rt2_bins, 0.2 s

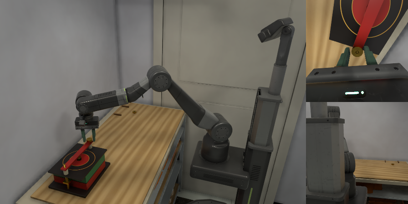R 677 266 166, 0 0 -100, 91 42 0, 37. Base. Camera 23 1191 896, 29 -86 -43, -95 -32 0

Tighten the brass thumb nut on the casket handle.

0 128 128 128 128 129 211 199 128 128 128
